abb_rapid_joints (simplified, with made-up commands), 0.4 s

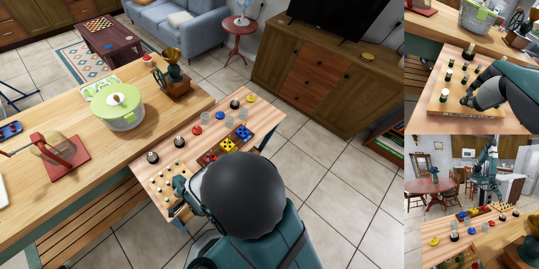R joints -91 38 136 -36 28, 23 451 55, -28 13 -95, 36 93 2, 1, tips 15 35 125, 16 59 125, 7 44 70. Torso joints 726. Base. Head 50 57. Camera -15 227 805, 35 42 -84, 77 -64 0
MoveAbsJ [-91.0,37.9,136.1,-35.9,27.9], v10, fine, tool0;
g_MoveTo 1.0;
Set_thumb [14.9,35.3,124.6];
Set_index [16.0,58.7,125.4];
Set_middle [6.5,43.8,70.3];
Set_torso [726.4];
Set_base [0.0,0.0,0.0];
Set_head [50.0,57.0];

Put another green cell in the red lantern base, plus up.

MoveAbsJ [-88.6,29.7,138.1,-29.7,27.8], v150, fine, tool0;
g_MoveTo 0.0;
Set_thumb [15.8,40.4,123.5];
Set_index [16.0,54.7,124.3];
Set_middle [6.5,43.9,66.3];
